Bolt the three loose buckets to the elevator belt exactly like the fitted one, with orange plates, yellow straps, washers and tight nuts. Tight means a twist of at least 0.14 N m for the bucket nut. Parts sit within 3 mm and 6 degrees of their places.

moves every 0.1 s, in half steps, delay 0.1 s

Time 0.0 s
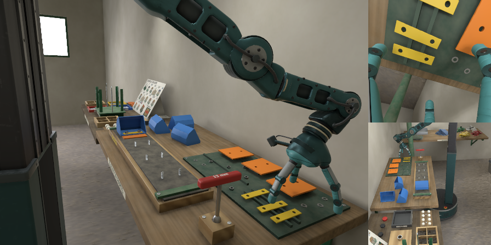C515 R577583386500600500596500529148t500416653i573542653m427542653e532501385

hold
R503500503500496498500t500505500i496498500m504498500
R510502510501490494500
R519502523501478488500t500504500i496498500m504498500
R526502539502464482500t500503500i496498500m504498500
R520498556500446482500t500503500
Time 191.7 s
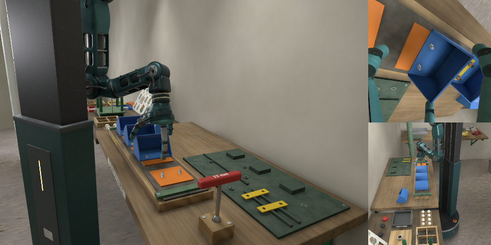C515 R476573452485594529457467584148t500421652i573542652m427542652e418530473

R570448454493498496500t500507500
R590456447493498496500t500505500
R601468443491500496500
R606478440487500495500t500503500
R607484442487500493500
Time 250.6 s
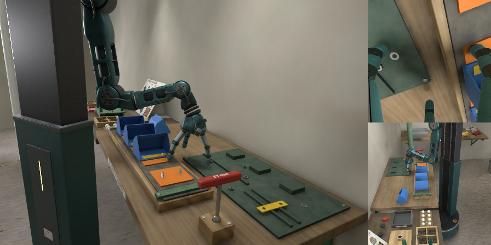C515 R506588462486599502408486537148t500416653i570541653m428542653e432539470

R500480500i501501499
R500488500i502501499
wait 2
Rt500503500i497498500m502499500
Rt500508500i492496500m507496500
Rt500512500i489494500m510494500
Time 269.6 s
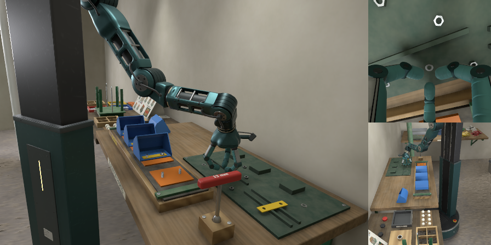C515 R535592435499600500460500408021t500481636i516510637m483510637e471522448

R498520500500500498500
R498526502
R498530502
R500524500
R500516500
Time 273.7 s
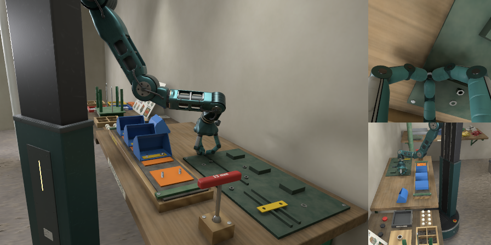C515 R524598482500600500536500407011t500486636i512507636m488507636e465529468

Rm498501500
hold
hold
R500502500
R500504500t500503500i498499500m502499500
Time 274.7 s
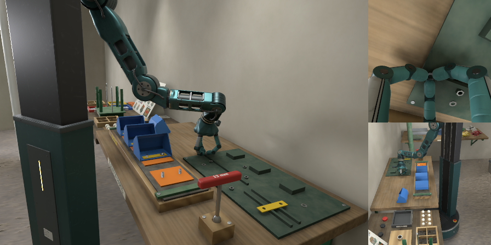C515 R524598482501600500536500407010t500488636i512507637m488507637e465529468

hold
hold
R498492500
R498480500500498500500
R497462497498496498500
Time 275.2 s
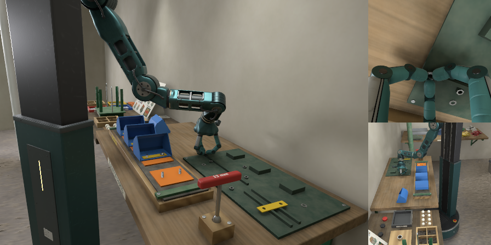C515 R524597482500600500536500407010t500487636i512507636m489506635e465529468

R499448496498492491500
R512436494498488475500
R523428489497482458500
R529424482493470443500
R529424474486460433500
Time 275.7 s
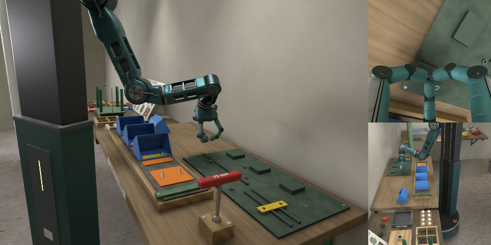C515 R528580479524597499546488412010t500487636i512507636m489506635e458532468

R522428466478450433500
R513436460471444438500
R504446456463438444500
R496456454455436453500
R486468454451436464500
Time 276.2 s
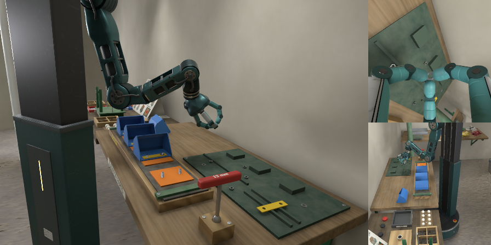C515 R533562469573569505562438451010t500487636i512507636m489506635e443537468

R480480454449436474500
R473492455448434484500
R467500458446432492500
R460508458448430503500
R454514459449430509500i498498499m500499500
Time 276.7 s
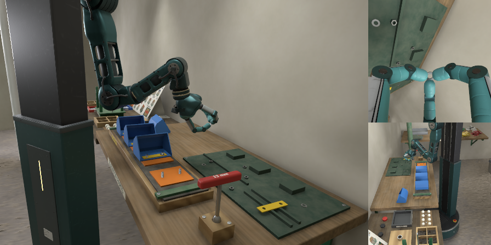C515 R525559457575562523556422526010t500487636i512507636m489506635e436538467

R449520462453428516500
R442524466455426525500
R439524470458424531500
R436524473463424537500
R435522477468424540500
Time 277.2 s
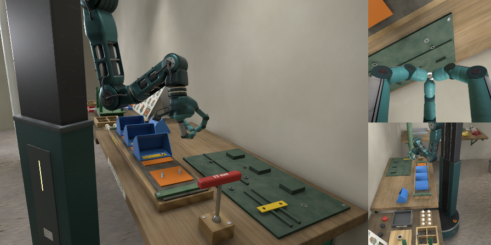C515 R509565447539586533529454584010t500487636i512507636m489507636e438538465

R434520483471424545500
R431520488474426550500
R430522494480428553500
R428524502485432556500
R426524508487436558500
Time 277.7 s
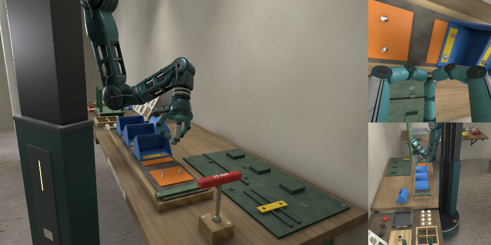C515 R487572444471594515474477594010t500487636i512507636m489507636e440538466

R431528513490448553500
R445530516495462542500
R463528516496478526500
R483522512498490510500
R494514507
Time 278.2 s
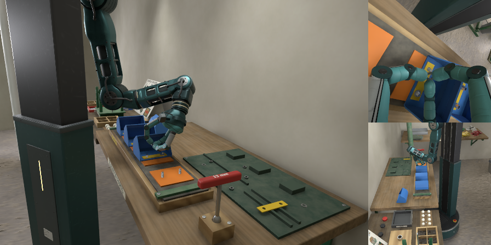C515 R473578446440580496455470584010t500487636i512507636m489507636e436539469

R497506503502500500500
R500500500
R500498500500500500500
R500500502
R495508505t500501499i499499499m500499500
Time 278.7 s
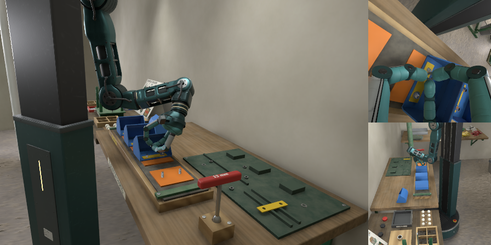C515 R473579447440580496454470584010t500487636i512507636m489507636e435539470

R488516508
R483522511
R483526512500500498500
R487526511t500501499i499499499m501498499
R492520506
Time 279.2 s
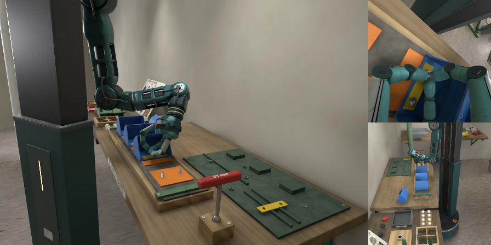C515 R469584450440580496454470584010t500487635i512507636m488507636e431539470

R497512503
hold
hold
hold
R500502500
R498504498
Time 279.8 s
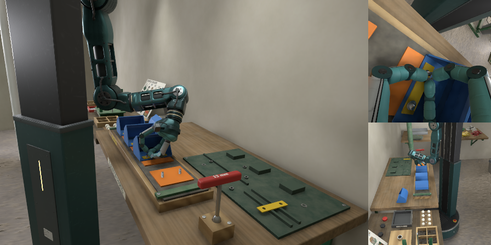C515 R469587450440580496454470584010t500487635i512507636m488507636e430539470

R498506498
R500504500
R500502500
hold
R496500501i500499500m501498499
R496500501i500499500m501498499
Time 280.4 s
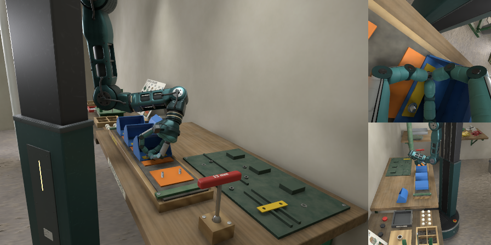C515 R469588450440580496454470584010t500487635i512507636m488507636e429539470

R496500499i500499500m501498499
Rt500501500i500499500m501498499
R498500500t500501500m500499500
Rt500499500i501500500m499500500
Rt500498500i501501500m499501500
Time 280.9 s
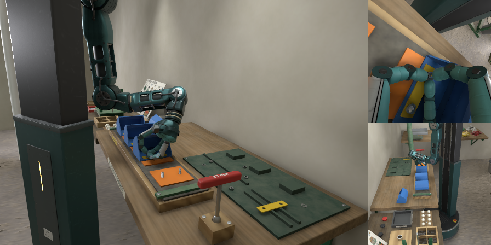C515 R468588450440580496454470584010t500487635i512507636m488507636e429539470

Rt500497500i502501500m498501500
hold
Ri502501500
Ri503502501
hold
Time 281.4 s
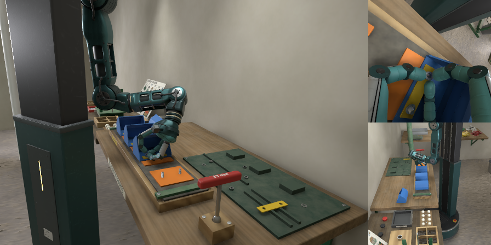C515 R468588450440580496454470584014t500485635i513507636m486508636e429539470

hold
R502490492
R504482484500498500500i503502501
R502480482500494502500
R500482484499486506500i500500501m499500500
R494490488498474510500t500499501i499499500
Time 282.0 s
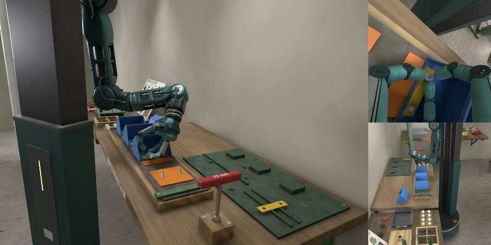C515 R468585447440580494453470583016t500484635i516509637m486508636e429539470

R491500496497468514500
R490508500498478510500
R494512501
R498510502
R501506504
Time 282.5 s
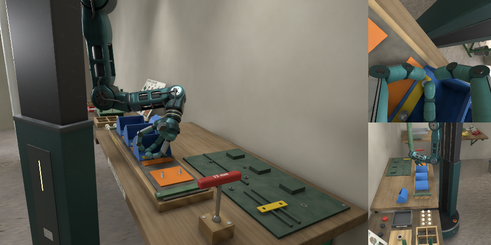C515 R467585446436574481440467573017t500484636i515509637m486508636e427539470

R505504507
R505502507
R502496502
R499488494500502500500m498501501
R504488493501514494500
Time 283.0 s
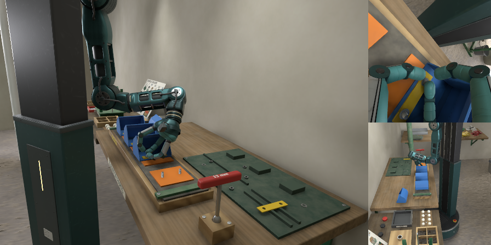C515 R467585447436574482441467573016t500484636i515509637m486508636e428539470

R509492496503526488500
R511496498503528488500
R510498500502522492500
R506500501501512496500
hold
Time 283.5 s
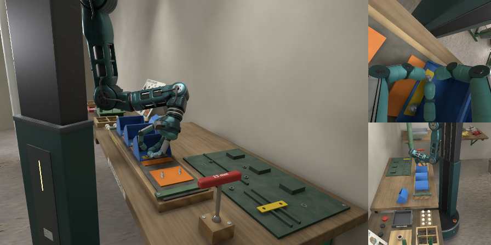C515 R469584446440580495454470583017t500484636i515509637m485509636e431539470

hold
R494506509498500500500t500497500i502501500m498501500
R493508513499502496500t500496500i503502500m497502500
R505486495503514486500
R522462474506528473500
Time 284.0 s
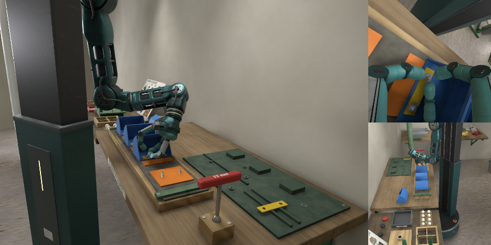C515 R469584448442581497455471584022t500481636i517510637m483510636e429539470

R535456463510546457500
R541464462514562446500
R541472464517570442500
R538480470521574445500
R536488475524576450500
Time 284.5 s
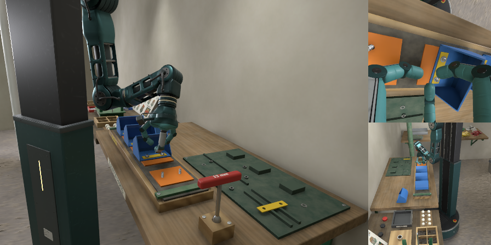C515 R479576440483596524486473595024t500480636i518510637m482510636e430539468

R538492478525578452500
R537494480527578455500
R535498481530578458500
R535500483534580460500
R536502486537582465500
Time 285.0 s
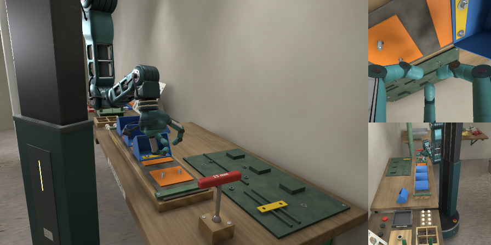C515 R491573434548580535535446577024t500480636i518510637m482510636e424539470

R536502486538582468500
R536504488540582468500
R536504488544580471500
R536504488547580474500
R538504488549580476500
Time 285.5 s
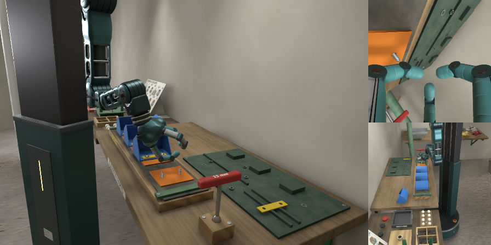C515 R502573430586550506549414514024t500480636i518510637m482510636e418539478

R537506490550578479500
R535506490552576481500
R535508490553574481500
R535506490555572482500
R537506490559570483500
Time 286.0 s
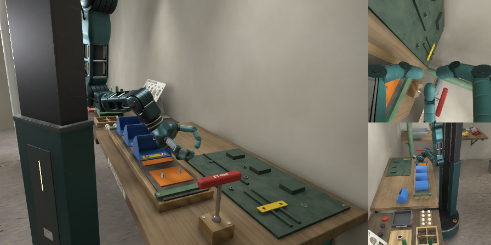C515 R512574425583540462516417446024t500480636i518510637m482510636e414539478

R538506488563570484500
R538508488565570484500
R538510488565568484500
R536510488567566485500
R536510486569566485500
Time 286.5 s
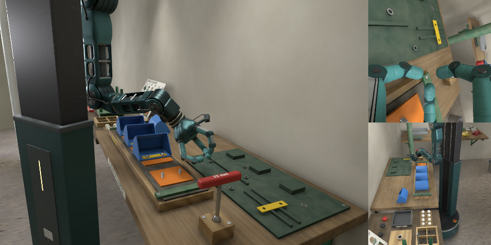C515 R522577421555561443452467418024t500480636i518510637m482510636e425539470

R536510486571564483500
R534514485573562484500
R532518485573558484500
R534520485574556482500
R532524485572554480500
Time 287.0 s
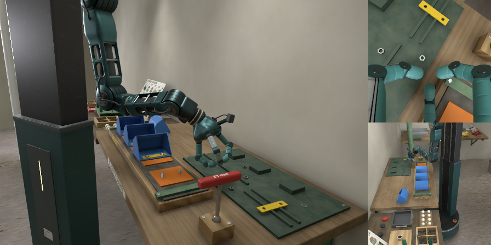C515 R531581418539584464415519451024t500480636i518510637m482510636e436538464

R527530488564546482500
R521534490553536485500
R512530494533522491500
R505524497515512495500
R502514498
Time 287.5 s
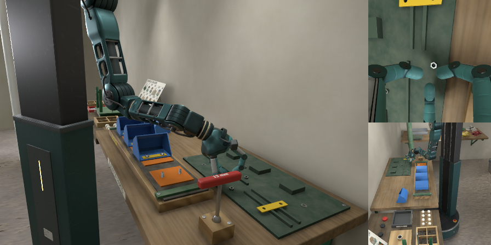C515 R538589416544590496410544504024t500480636i518510637m482510636e443536457

hold
R500500502
hold
R500502500
R509508498
